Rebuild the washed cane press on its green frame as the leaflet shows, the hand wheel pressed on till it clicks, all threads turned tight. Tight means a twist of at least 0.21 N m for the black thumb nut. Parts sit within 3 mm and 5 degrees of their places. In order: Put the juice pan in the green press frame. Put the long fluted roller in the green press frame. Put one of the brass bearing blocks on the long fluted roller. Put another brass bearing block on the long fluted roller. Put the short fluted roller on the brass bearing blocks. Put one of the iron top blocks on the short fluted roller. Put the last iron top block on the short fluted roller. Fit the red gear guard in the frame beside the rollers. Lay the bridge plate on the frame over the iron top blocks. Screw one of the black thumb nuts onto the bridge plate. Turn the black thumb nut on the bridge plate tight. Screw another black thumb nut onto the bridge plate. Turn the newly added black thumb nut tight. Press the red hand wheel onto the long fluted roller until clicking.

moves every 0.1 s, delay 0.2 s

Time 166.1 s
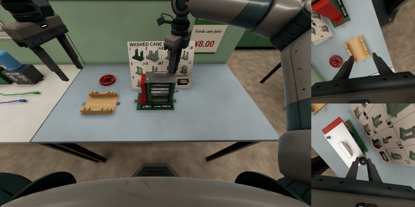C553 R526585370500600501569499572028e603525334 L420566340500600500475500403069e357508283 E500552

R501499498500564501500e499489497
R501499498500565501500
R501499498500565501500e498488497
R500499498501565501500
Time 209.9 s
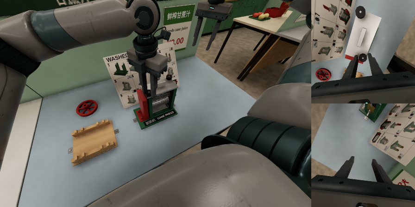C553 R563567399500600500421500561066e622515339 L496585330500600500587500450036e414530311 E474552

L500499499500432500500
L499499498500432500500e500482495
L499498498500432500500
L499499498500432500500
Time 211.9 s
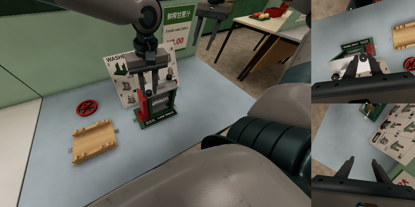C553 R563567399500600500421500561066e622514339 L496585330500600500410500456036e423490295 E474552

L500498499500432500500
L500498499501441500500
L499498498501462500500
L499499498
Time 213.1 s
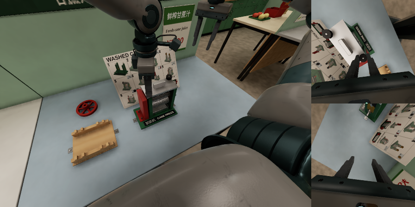C553 R563567399500600500421500561066e622514339 L496585330500600500504500400027e435476286 E474552

L499499498500563500500
L499499498500567500500e477530521
L499499499500567500500
L500499499500567500500
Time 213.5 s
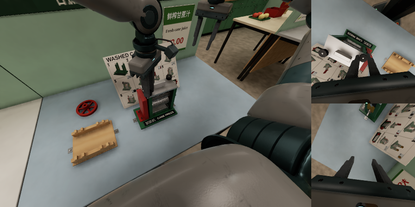C553 R563567399500600500421500561066e622514339 L496585330500600500447500415027e429482290 E474552

L500499499500568500500e484532518
L500499499500568500500
L500499499500568500500e489529515
L500499499500568500500
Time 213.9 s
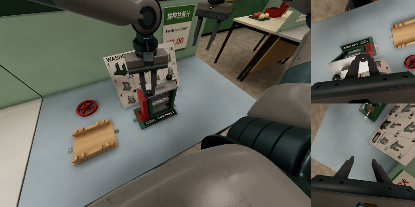C553 R563567399500600500421500561066e622514339 L496585330500600500402500480027e422492296 E474552

L501498499500568500500
L501498499500568500500e493528513
L501498499500568500500
L501498499500568500500e496524510
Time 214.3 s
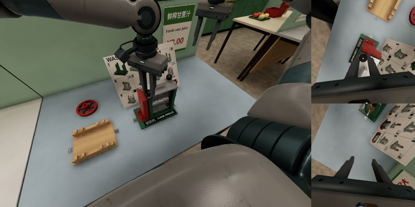C553 R563567399500600500421500561066e622514339 L496585330500600500419500559027e417502301 E474552

L501498499500568500500
L502498499500568500500
L502498498500568500500e499524509
L502498498499568500500
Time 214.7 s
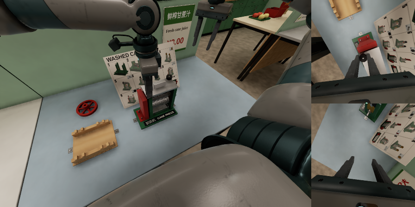C553 R564567399500600500421500561066e622514339 L496585330500600500488500599027e415511305 E474552

L502498498499568500500e501521508
L502498498499568500500
L502498497499568500500
L501498497499568500500e502519506
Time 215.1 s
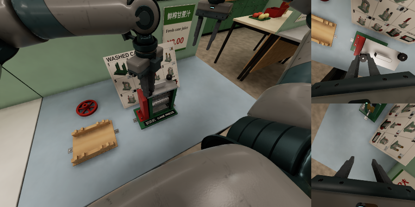C553 R564567399500600500421500561066e622515338 L496585330500600500564500577027e414519307 E474552

L501498497499568500500
L501498497500568500500
L501498497500568500500e503517505
L500498497500568500500
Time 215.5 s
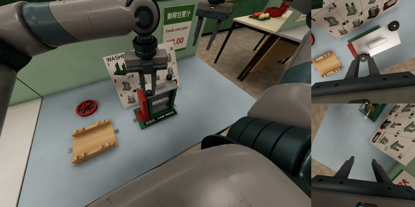C553 R564567398500600500421500561066e622514338 L496585330500600500600500505027e414525309 E474552

L500498497500568500500
L500498497500560500500
L500498497500539500500
hold
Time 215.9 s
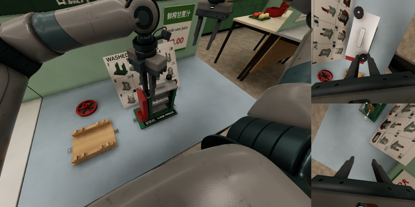C553 R563567398500600500421500561066e622514338 L496585330500600500572500431027e414531311 E474552

hold
hold
hold
L499498497500500500510
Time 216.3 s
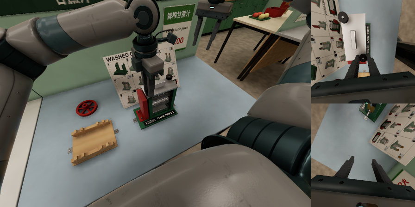C553 R563567398500600500421500561066e622514338 L496585330500600500553500415027e415534311 E474552

hold
hold
L500499499
L500499499500492500500
L500499499500472500500e502491499
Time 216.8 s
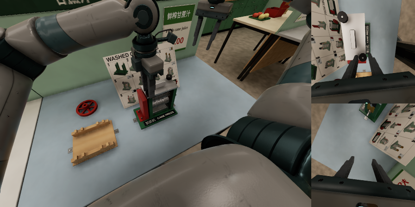C553 R563566399500600500421500561066e622514339 L496584330500600500553500415037e415534312 E474552

L500499499500452500500
L499499499500439500500
L499499498500435500500e500486497
L499499498500435500500
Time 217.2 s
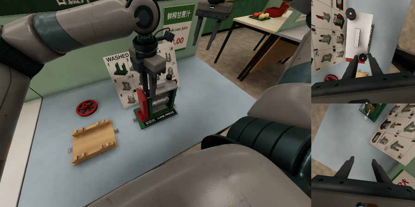C553 R563567399500600500421500561066e622514339 L496584330500600500574500433037e415532311 E474552

L500499498500435500500e500483496
L500499498500435500500
L500499499500435500500
L499499499500435500500e501482495
